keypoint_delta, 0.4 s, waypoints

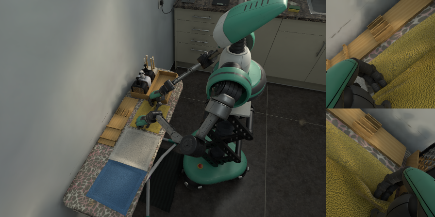R -111 1132 993, -2 100 -4, -96 -1 26, 18, tips 15 32 123, 23 65 125, 6 66 124, -10 40 61, -21 39 56. L -176 1132 808, 1 100 4, 93 1 -37, 23, tips 15 -31 123, 23 -69 125, 6 -68 124, -10 -40 65, -22 -40 58. Base. Camera 1903, -4 76 65, 100 5 0

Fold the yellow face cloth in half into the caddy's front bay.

R499501500511501498491501503t500493502i500504501m500503502r500500505l500499504 L500503500487499504513500493t500493499i500506500m500505499r500500497l501500498 B500500500
